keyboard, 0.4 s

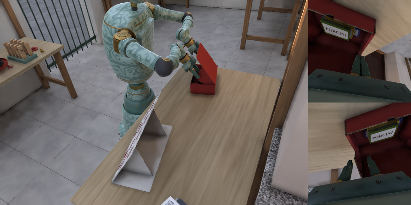R 193 830 1229, 61 78 -17, 30 -3 95, 42. L 246 832 1431, 61 78 -16, 18 6 98, 2. Base. Camera 978, -7 64 76, 99 10 0

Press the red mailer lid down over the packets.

R> a1 r3 s10 k3 q27 l1 z51 L> x2
